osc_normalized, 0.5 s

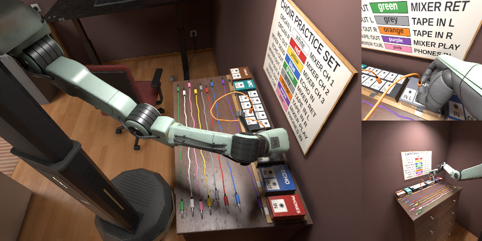R 200 -754 112, 52 22 -83, 40 -92 0, 0, tips 22 42 129, 24 68 131, 8 54 75, -14 52 67. Base. Camera -319 -712 797, 57 32 -76, 36 -92 -12

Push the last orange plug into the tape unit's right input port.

[-0.022, -0.004, -0.050, 0.011, -0.009, 0.000, 1.00, 0.000, 0.000, 0.000, 0.000, 0.000, 0.000, 0.000, 0.000, 0.000, 0.000, 0.000, 0.000, 0.000, 0.000, 0.000]
